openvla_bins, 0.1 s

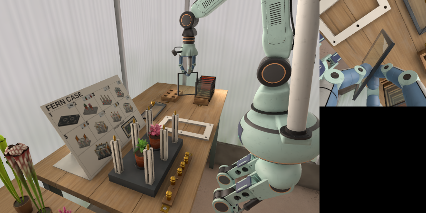R 146 -175 960, 4 90 43, -8 -43 90, 0, tips 0 -10 146, 6 4 145, -5 4 146. Base. Camera 504, -2 -91 -42

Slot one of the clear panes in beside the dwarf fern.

118 131 113 128 119 123 32 128 128 128 128 128 128 128 128 128 128 128 128
